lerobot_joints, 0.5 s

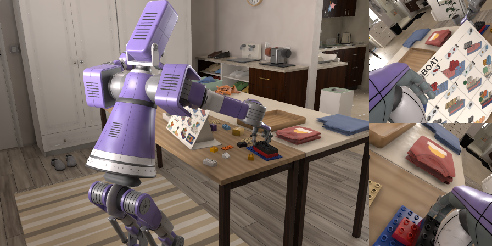R joints 79 53 -70 83 36 -69 77, 584 -363 848, -3 2 -100, 77 -63 -4, 58, tips 15 11 124, 24 84 126, 6 84 125, -10 43 56. L joints 115 45 -73 66 106 -77 -38, 610 223 1114, 0 0 -100, -51 86 0, 46, tips 15 -17 124, 23 -78 125, 6 -78 125, -10 -41 66. Torso joints 451. Base. Camera -1073 -834 1498, 83 47 -30, 48 -88 -3
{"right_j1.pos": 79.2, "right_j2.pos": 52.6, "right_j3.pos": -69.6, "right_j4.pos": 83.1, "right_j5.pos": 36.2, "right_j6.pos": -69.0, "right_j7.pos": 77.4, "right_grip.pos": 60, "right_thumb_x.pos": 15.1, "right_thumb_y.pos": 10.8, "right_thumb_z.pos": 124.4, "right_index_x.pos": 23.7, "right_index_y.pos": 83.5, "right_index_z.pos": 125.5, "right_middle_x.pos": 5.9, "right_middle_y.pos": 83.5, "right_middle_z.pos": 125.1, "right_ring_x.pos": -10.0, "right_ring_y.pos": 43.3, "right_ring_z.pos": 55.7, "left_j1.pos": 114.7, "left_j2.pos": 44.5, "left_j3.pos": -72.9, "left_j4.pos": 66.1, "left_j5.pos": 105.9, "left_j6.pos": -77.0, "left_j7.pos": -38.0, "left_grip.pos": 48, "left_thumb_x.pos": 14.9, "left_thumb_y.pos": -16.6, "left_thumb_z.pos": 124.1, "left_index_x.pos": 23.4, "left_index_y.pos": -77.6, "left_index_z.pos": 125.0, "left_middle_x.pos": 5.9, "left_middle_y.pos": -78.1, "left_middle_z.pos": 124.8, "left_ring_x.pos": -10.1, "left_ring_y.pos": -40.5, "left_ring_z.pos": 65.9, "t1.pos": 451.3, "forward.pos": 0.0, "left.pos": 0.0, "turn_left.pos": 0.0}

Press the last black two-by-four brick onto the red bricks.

{"right_j1.pos": 79.2, "right_j2.pos": 52.5, "right_j3.pos": -72.1, "right_j4.pos": 83.3, "right_j5.pos": 33.7, "right_j6.pos": -67.6, "right_j7.pos": 80.4, "right_grip.pos": 45, "right_thumb_x.pos": 17.1, "right_thumb_y.pos": 40.2, "right_thumb_z.pos": 119.3, "right_index_x.pos": 22.8, "right_index_y.pos": 69.3, "right_index_z.pos": 124.3, "right_middle_x.pos": 5.6, "right_middle_y.pos": 69.5, "right_middle_z.pos": 122.8, "right_ring_x.pos": -10.8, "right_ring_y.pos": 42.9, "right_ring_z.pos": 55.5, "left_j1.pos": 114.8, "left_j2.pos": 44.2, "left_j3.pos": -73.0, "left_j4.pos": 65.7, "left_j5.pos": 105.9, "left_j6.pos": -77.0, "left_j7.pos": -38.1, "left_grip.pos": 48, "left_thumb_x.pos": 14.9, "left_thumb_y.pos": -16.3, "left_thumb_z.pos": 124.1, "left_index_x.pos": 23.4, "left_index_y.pos": -77.7, "left_index_z.pos": 125.0, "left_middle_x.pos": 5.9, "left_middle_y.pos": -78.1, "left_middle_z.pos": 124.8, "left_ring_x.pos": -10.1, "left_ring_y.pos": -40.5, "left_ring_z.pos": 66.0, "t1.pos": 450.9, "forward.pos": -0.1, "left.pos": -0.1, "turn_left.pos": 0.0}
